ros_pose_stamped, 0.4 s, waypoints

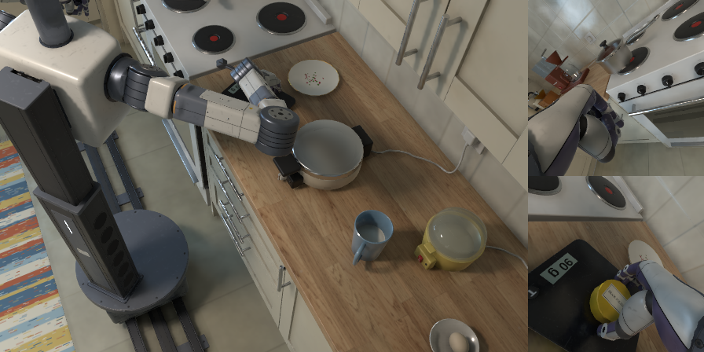R 436 -364 42, 0 0 -100, 99 -11 0, 81, tips 15 1 124, 21 95 126, 4 97 126, -12 97 122, -27 96 107. L 468 333 108, 25 -7 -97, -93 25 -26, 0, tips 21 -44 80, 17 -48 125, 6 -43 74, -10 -40 66, -22 -38 60. Base. Camera -638 -867 1291, 52 24 -82, 43 -90 1
right_pose: {position: {x: 0.4360, y: -0.3639, z: 0.0420}, orientation: {x: 0.746, y: 0.666, z: 0.000, w: 0.000}}
right_gripper: {position: 0.0808}
right_thumb: {thumb_x: 0.0149, thumb_y: 0.0006, thumb_z: 0.1244}
right_index: {index_x: 0.0207, index_y: 0.0953, index_z: 0.1259}
right_middle: {middle_x: 0.0040, middle_y: 0.0974, middle_z: 0.1255}
right_ring: {ring_x: -0.0125, ring_y: 0.0972, ring_z: 0.1219}
right_little: {little_x: -0.0275, little_y: 0.0958, little_z: 0.1067}
left_pose: {position: {x: 0.4676, y: 0.3328, z: 0.1078}, orientation: {x: -0.604, y: 0.787, z: -0.103, w: 0.078}}
left_gripper: {position: 0.0000}
left_thumb: {thumb_x: 0.0208, thumb_y: -0.0441, thumb_z: 0.0803}
left_index: {index_x: 0.0171, index_y: -0.0481, index_z: 0.1246}
left_middle: {middle_x: 0.0059, middle_y: -0.0433, middle_z: 0.0741}
left_ring: {ring_x: -0.0099, ring_y: -0.0404, ring_z: 0.0660}
left_little: {little_x: -0.0224, little_y: -0.0384, little_z: 0.0600}
base: {forward: 0.0000, left: 0.0000, turn_left: 0.000}

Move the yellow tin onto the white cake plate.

right_pose: {position: {x: 0.4361, y: -0.3639, z: 0.0421}, orientation: {x: 0.746, y: 0.665, z: 0.000, w: 0.000}}
right_gripper: {position: 0.0509}
right_thumb: {thumb_x: 0.0149, thumb_y: 0.0109, thumb_z: 0.1244}
right_index: {index_x: 0.0210, index_y: 0.0859, index_z: 0.1259}
right_middle: {middle_x: 0.0041, middle_y: 0.0855, middle_z: 0.1256}
right_ring: {ring_x: -0.0125, ring_y: 0.0830, ring_z: 0.1219}
right_little: {little_x: -0.0273, little_y: 0.0856, little_z: 0.1093}
left_thumb: {thumb_x: 0.0208, thumb_y: -0.0442, thumb_z: 0.0803}
left_index: {index_x: 0.0170, index_y: -0.0480, index_z: 0.1249}
left_middle: {middle_x: 0.0059, middle_y: -0.0432, middle_z: 0.0745}
left_ring: {ring_x: -0.0098, ring_y: -0.0403, ring_z: 0.0667}
left_little: {little_x: -0.0224, little_y: -0.0384, little_z: 0.0599}
base: {forward: -0.0001, left: -0.0001, turn_left: 0.000}
